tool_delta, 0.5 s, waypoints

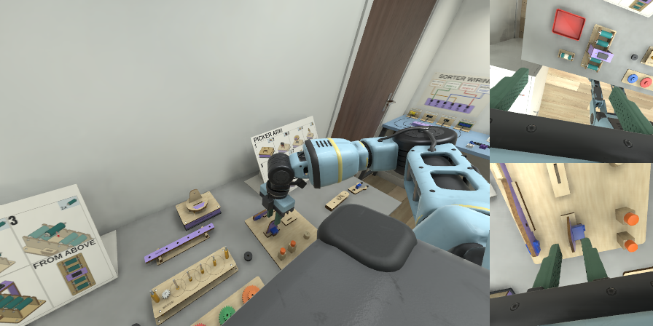R 99 499 387, 1 100 0, 55 -1 -84, 28. L -517 162 -64, 0 100 0, 80 0 60, 110. Base. Head -37 35. Camera 580, 0 57 82, 100 0 0

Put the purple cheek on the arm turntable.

R500499527500500500500 L500500500 B500500500
